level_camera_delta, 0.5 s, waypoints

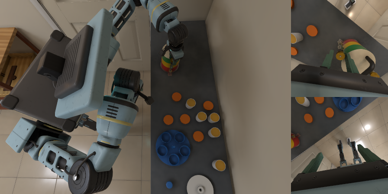R -85 649 225, 0 100 0, -37 0 -93, 110. L 113 763 508, 0 100 0, -34 0 94, 37. Base. Camera 943, -6 94 35, 100 6 0

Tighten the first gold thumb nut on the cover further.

R500500500 L500480500500500500500 B500500500
